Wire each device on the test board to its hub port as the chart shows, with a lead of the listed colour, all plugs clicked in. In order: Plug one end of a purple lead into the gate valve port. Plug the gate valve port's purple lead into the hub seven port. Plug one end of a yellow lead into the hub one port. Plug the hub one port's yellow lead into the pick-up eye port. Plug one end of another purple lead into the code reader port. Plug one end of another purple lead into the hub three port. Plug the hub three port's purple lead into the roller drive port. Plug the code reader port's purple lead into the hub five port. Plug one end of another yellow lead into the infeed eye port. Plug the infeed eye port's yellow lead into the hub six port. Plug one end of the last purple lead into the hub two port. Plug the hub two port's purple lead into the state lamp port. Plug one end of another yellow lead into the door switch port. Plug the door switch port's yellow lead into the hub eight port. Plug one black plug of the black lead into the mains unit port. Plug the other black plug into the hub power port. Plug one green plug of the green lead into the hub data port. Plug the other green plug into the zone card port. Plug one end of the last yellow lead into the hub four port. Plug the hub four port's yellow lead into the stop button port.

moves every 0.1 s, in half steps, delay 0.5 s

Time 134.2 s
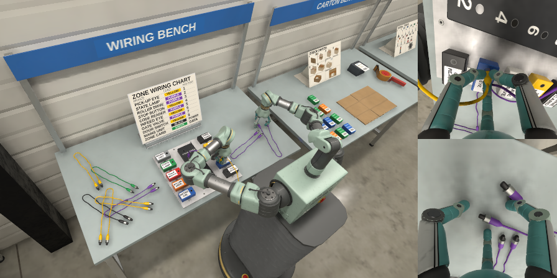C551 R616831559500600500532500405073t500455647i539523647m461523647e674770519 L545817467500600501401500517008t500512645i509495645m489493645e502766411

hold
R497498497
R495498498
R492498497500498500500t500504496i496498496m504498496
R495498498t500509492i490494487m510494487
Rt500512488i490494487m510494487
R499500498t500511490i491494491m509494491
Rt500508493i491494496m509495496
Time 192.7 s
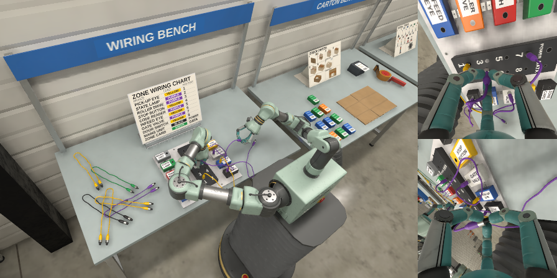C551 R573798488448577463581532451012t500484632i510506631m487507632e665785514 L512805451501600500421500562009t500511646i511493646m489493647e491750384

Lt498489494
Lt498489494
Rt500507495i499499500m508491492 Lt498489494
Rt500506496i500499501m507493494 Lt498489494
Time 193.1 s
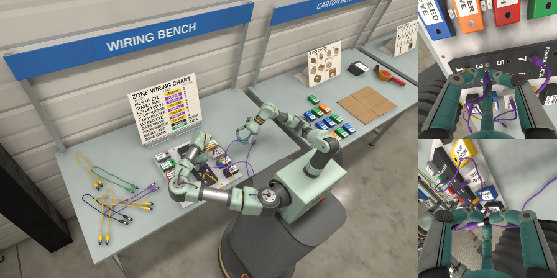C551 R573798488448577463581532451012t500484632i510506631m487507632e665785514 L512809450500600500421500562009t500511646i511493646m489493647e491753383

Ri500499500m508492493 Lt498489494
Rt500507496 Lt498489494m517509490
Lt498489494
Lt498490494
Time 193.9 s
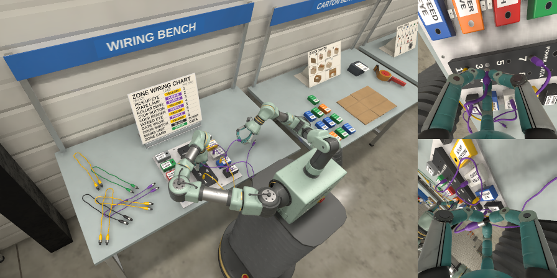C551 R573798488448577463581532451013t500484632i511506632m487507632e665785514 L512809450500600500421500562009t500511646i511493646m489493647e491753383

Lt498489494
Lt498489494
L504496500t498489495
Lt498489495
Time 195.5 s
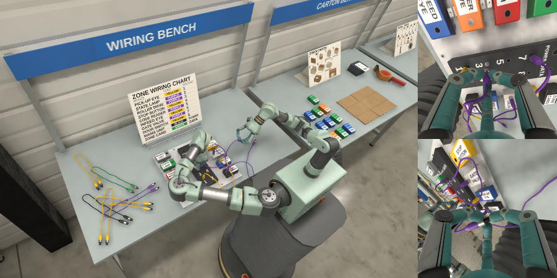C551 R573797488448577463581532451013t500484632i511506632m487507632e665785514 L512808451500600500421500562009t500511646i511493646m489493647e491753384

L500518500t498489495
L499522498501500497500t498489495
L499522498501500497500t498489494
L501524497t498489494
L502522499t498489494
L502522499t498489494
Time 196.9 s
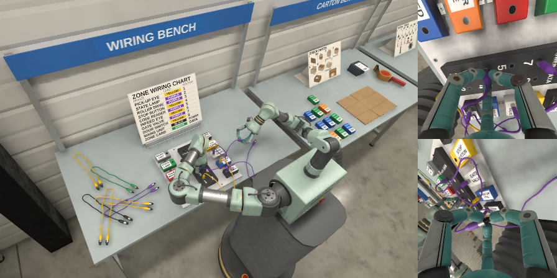C551 R573797488448577463581532451013t500484632i511506632m487507632e665785514 L512816451502600501421501562009t500511646i511493646m489493647e491758382

Lt498485492
Lt498485492
Lt498485492
Lt498485492
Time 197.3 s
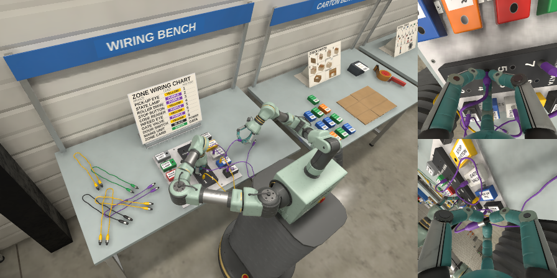C551 R573797488448577463581532451013t500484632i511506632m487507632e665785514 L512818451502600501421501562008t500511645i511493645m489494646e491759382

Lt498485492
L501510497t498485492
L501508497t498485492
L501502497t498485492
L501496497t498485492
L501494497t498485492
L501492497t498485492
L501490497t498485492
Lt498485491
L501492497t498485491
Lt498485492m522512486
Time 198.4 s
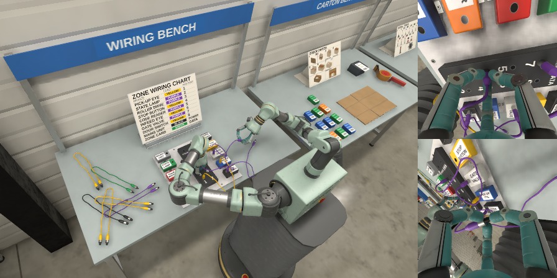C551 R573798488448577463581532451013t500484632i511506632m487507632e665785514 L512818451502600501421501562008t500511646i511493645m489494646e491759383

Lt498485492
Lt498485491m522512485
Lt498488493i484508490m519510488
Lt499495498i494503497m508504496
Lt500501500i501500500m499500500
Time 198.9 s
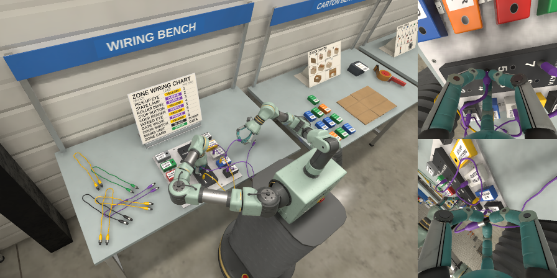C551 R573797489448577463581532451013t500484632i511506632m487507632e665785514 L512817451502600501421501562008t500511646i511493646m489493647e491758382

Lt500502500i502499500m498499500
Lt500503500i502499500m498499500
Lt500504499i503498499m497498499
Lt500506500i505497500m495497499
Lt500506500
Lt500504501m498498500
hold
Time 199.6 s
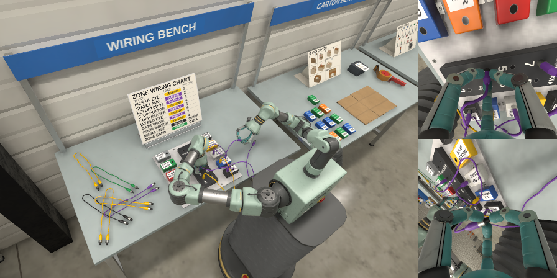C551 R573797488448577463581532451013t500484632i511506632m487507632e665785514 L512817451502600501421501562013t500513646i513492646m486492647e491758382

hold
hold
hold
hold
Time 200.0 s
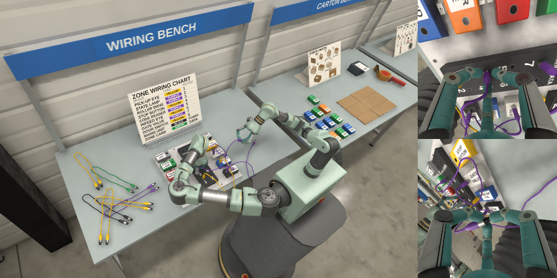C551 R573798488448577463581532451013t500484632i511506632m487507632e665785514 L512817451502600501421501562024t500520646i517490646m482490646e491758382

hold
L502496499
L502492499
L502482499
L502470499
L502452499
L502438499
L504422498
L504410498502502499500
L515406505505512496500
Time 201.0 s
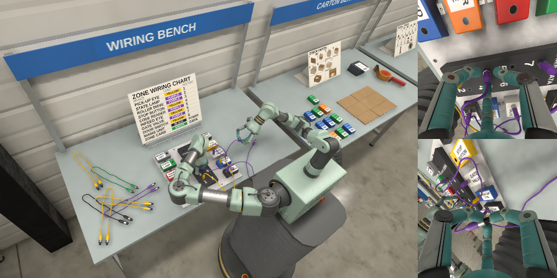C551 R573797488448577463581532451013t500484632i511506632m487507632e665785514 L512816451502600501421501562026t500521647i518489646m482489646e491757382

L527408513511526489500t500504500i503498501m497499500
L550422527520552481500i504498501m496499500
L570436538531574474500
L585448549542592470500m498499500
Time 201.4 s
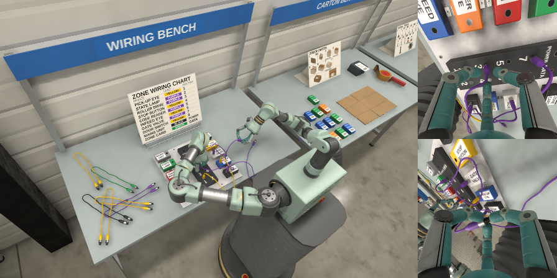C551 R573797488448577463581532451013t500484632i511506632m487507632e665785514 L512807451502600501421501562026t500521647i518489646m482489646e491751383

Rt500506497i498499498 L593454552551600470500t500501500i501500500
L597456555558600474500
L598456554566598477500
L601456556572596481500
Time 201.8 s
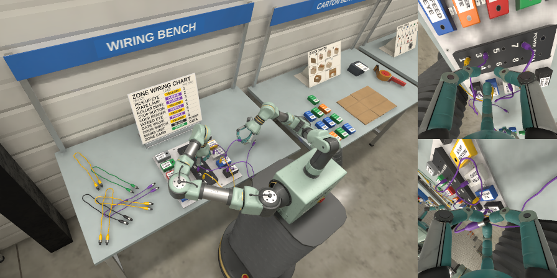C551 R573797488448577463581532451013t500484632i511506632m487507632e665785514 L516794453508599507432501573031t500524647i520488647m479488646e491747383

Rt500507496i497499498m508491492 L601458556578592485500
L601460556584588489500e513570527
L599464556589582491500
Ri498498499 L594476554591574495500
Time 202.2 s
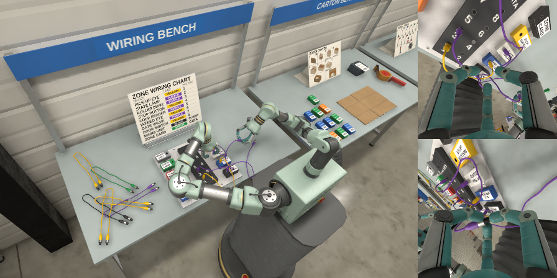C551 R573798488448577463581532451013t500484632i511506632m487507632e665785514 L530787462530593522476485596034t500525647i522488647m478488646e491751385

L586494551590566497500
L569506541575550499500
L549512529556534500500
L528510516535520501500
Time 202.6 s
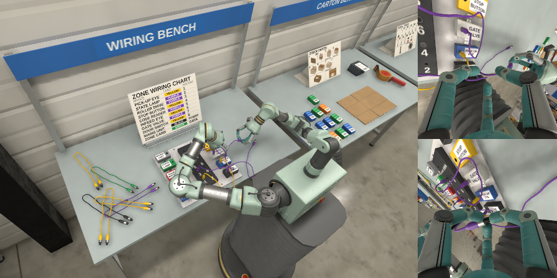C551 R573797488448577463581532451012t500484632i510506631m487507632e665785514 L544781470549580535515453587034t500525647i522488647m478488646e492757388

hold
L507500501506504500500
hold
hold
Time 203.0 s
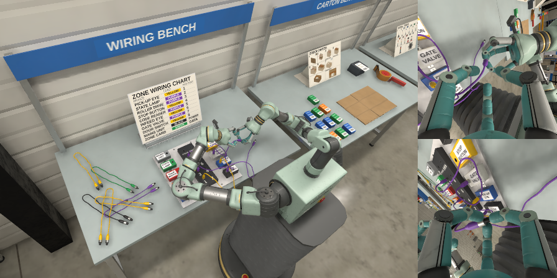C551 R573798488448577463581532451013t500484632i511506632m487507632e665785514 L558779479566560546540421546034t500525647i522488647m478488646e495770391

hold
L504502500
L509506501498500501500
L518516508497502503500
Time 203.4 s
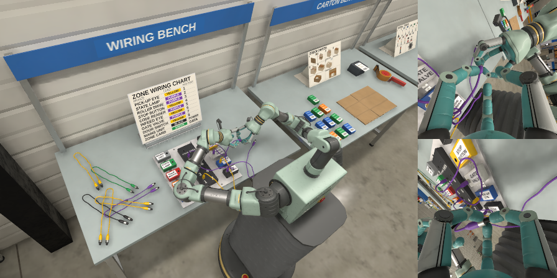C551 R573797488448577463581532451013t500484632i511506632m487507632e665785514 L562780481570553548543415530034t500525647i522488647m478488646e497774392

L528526515496502506500
L532536519494502507500
L532540519494502507500
L525540513
L518536508
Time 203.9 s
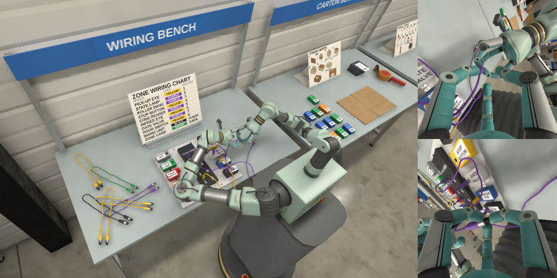C551 R573797488448577463581532451013t500484632i511506632m487507632e665785514 L563781482570553548543415531034t500525647i522488647m478488646e497775393

L512528504
L507518501
hold
hold
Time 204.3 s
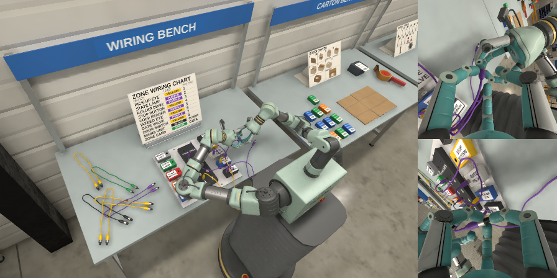C551 R573798489448577463581532451013t500484632i511506632m487507632e665785514 L567787485569557545547418533034t500525647i522488647m478488646e499776398

hold
Lt500495500i496502500m503502500
Li495503500m504502500
Lt500495500i495503500
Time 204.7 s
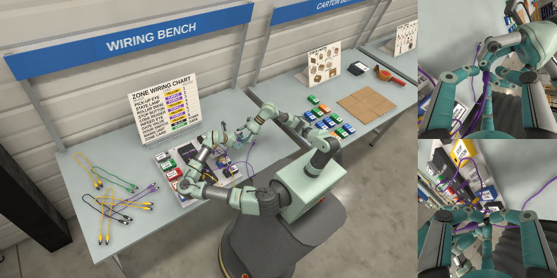C551 R573797488448577463581532451013t500484632i511506632m487507632e665785514 L568791486569557545547418533034t500525647i522488647m478488646e500778398

Ri499499500 Lt500495500i495503500m504502500
Lt500495500i495503500m504502500
Lt500495500i495503500m504502500
Lt500495500i495503500m504502500
Lt500495500i495503499m504502500
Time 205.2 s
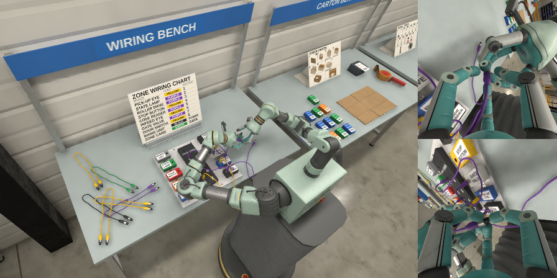C551 R573797488448577463581532451013t500484632i511506632m487507632e665785514 L568791486568557545547418533028t500522647i519489647m480489646e500778398

Lt500495500i494503499m504502500
Lt500500499i499500499m502501500
Lt500493496i491505494m508505495
Lt500487493i483510489m516509490
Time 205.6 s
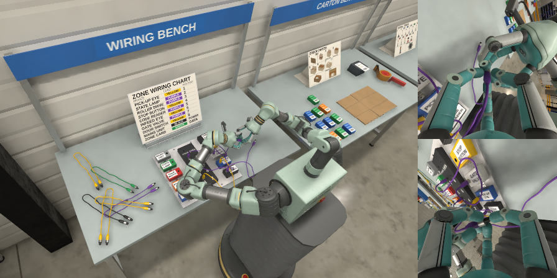C551 R573797488448577463581532451013t500484632i511506632m487507632e665785514 L568791486568557545547418533016t500515647i513493647m485491646e500778398

hold
hold
hold
hold
hold
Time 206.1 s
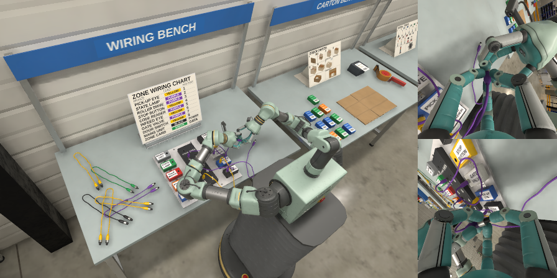C551 R573797488448577463581532451013t500484632i511506632m487507632e665785514 L568791486568557545547418533010t500512646i511494647m488493646e500778398

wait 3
Rt500503498m504495496
Rt500501500i499500500m501500500
Rt500498500i501501500m499501500
Rt500497500i503502500m497501500
Rt500496500i504502500m496501500
Rt500494500i508504500m494503500
Rt500496500
Rm497502500
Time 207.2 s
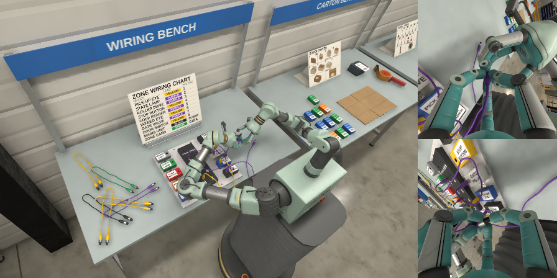C551 R573797488448577463581532451014t500484633i511507632m487508632e665785514 L568791486568557545547418533009t500511646i510494646m488493646e500778398

hold
hold
hold
hold
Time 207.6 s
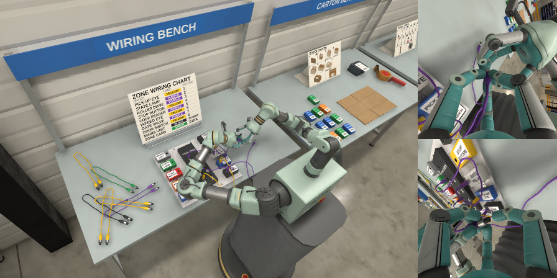C551 R573797489448577463581532451027t500477632i518510632m481511632e666785514 L568791486568557545547418533009t500511646i510494646m488493646e500778398

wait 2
R506496500
R512494504
R527494517502498499500 L497494493
R545494531509494496500e534482510 L488488488497498499500
R570500553521482489500e546458518 L471482477486490497500
R590512571539468479500 L451478464469478493500
R604530584552456468500 L433480452449460491500
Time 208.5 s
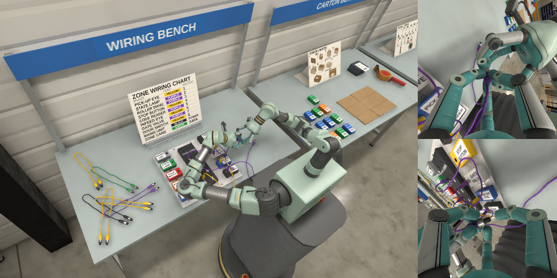C551 R573797489448577463581532451030t500477632i520511632m480512632e666785514 L568791486568557545547418533009t500511646i510494646m488493646e500778398

R610544593559444460500 L417486441428442489500
R607564590561440453500 L410494435417428487500
R595584582557436450500 L405498433410418487500t500487493i483510489m517510489
R576590564548442454500 L403500432410412487500t500485492i481512488m519511488
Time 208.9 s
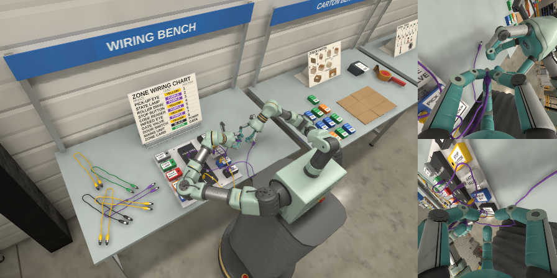C551 R580797494451580466584532457030t500477632i520511632m480512632e670783515 L566790484568558545546419537009t500511646i510494646m488493646e499778397

R555580544536452461500 L403498432414406490500t500484491i479513486m521512486
R535556527523468473500 L403498432417400493500
R519532514 L405498433421398498500i479512486
R509512505 L405498433426394500500m520512486
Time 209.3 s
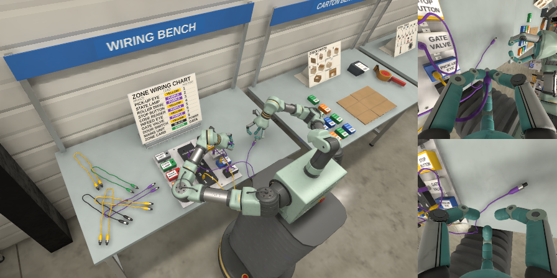C551 R597805508476596482597522491030t500477632i520511632m480512632e678769520 L553788475559570540524437573009t500511646i510494646m488493646e495770390

L405500433432390502500
L405500433438388506500
L405500433441386509500
L405500433447384513500
